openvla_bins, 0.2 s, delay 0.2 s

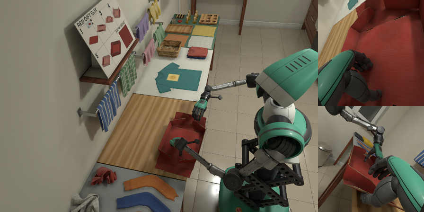R 285 90 1685, -19 95 23, -41 14 -90, 48, tips 17 15 124, 21 78 126, 4 78 125, -12 79 122, -27 81 109. L 129 285 1570, 5 73 69, 19 67 -72, 61, tips 15 -9 124, 21 -85 126, 4 -85 125, -12 -85 122, -26 -83 111. Base. Camera 1303, -6 -73 -68

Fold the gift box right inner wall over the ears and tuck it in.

120 127 124 133 128 124 89 128 128 128 128 128 128 128 128 128 128 128 128 128 128 128 128 128 128 128 128 128 161 128 128 128 128 132 128 128 128 128 128 128 128 128 128 128 128 128 128
